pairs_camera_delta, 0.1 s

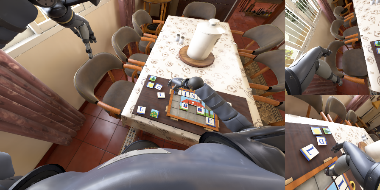R 225 -43 712, -2 50 86, -33 -82 47, 70, tips 15 4 124, 24 89 125, 7 90 125, -10 40 66, -21 39 60. L -215 -203 404, 0 54 84, 18 83 -53, 96, tips 15 12 123, 21 -106 124, 4 -106 125, -13 -107 122, -28 -104 102. Base. Camera 653, 0 -54 -84

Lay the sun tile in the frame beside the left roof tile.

R: position x=-41 y=-15 z=+15 rotation rx=-0.2 ry=+5.6 rz=+8.2 grip=-1 thumb thumb_x=+0 thumb_y=+0 thumb_z=+0 index index_x=+0 index_y=+0 index_z=+0 middle middle_x=+0 middle_y=+0 middle_z=+0 ring ring_x=+0 ring_y=+0 ring_z=+0 little little_x=-1 little_y=+0 little_z=+0 | L: position x=+0 y=+0 z=+0 rotation rx=+0.0 ry=+0.1 rz=+0.0 | base forward=+0 left=+0 turn_left=+0.0
